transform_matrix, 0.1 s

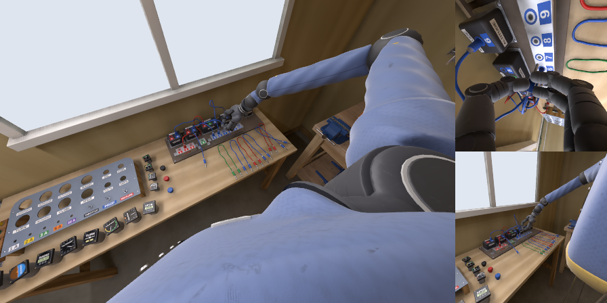R 775 -290 117, 33 51 -79, -94 22 -25, 2, tips 0 -14 159, 15 8 159, -15 13 160. Base. Head -24 57. Camera 122 -38 862, 50 -22 -84, -40 -92 0
matrix: -0.048 -0.942 0.333 0.775 -0.830 0.223 0.511 -0.290 -0.556 -0.252 -0.792 0.117; gripper: 0.002; thumb: 0.000 -0.014 0.159; index: 0.015 0.008 0.159; middle: -0.015 0.013 0.160
base: 0.000 0.000 0.000
head: -0.411 0.988

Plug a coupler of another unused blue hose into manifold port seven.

matrix: -0.049 -0.939 0.340 0.779 -0.827 0.229 0.513 -0.288 -0.560 -0.256 -0.788 0.105; gripper: 0.000; thumb: 0.000 -0.005 0.153; index: 0.015 0.006 0.159; middle: -0.015 0.003 0.155
base: 0.000 0.000 -0.001
head: -0.409 0.987
